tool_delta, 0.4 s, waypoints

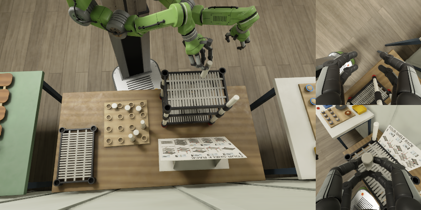R 225 783 471, 53 77 -36, -56 -1 -83, 18, tips 18 -18 145, 18 16 145, -18 4 143, -18 -5 143. L 459 950 720, 18 96 20, 74 0 -67, 52, tips 18 34 147, 18 -34 146, -18 -34 146, -18 34 147. Base. Camera 1266, 2 94 33, 100 -2 0

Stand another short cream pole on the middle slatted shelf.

R526416546511501489485t500525488i500464480m500472481r500528482 L500500500500500500501t500500499i500500500m500500500r500500500 B500500500
